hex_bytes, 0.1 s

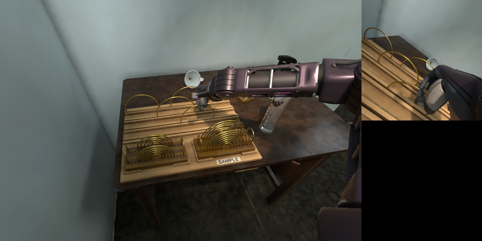R 65 404 465, -14 99 7, -17 -9 98, 0, tips 15 31 90, 16 43 91, 5 36 61, -8 34 55, -18 33 49. Base. Head -12 46. Camera 1245, 0 72 70, 100 0 0

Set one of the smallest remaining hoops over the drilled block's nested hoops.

8108077DD800800800FFF8047F3804800800800800800800800800800800800800800800800800800
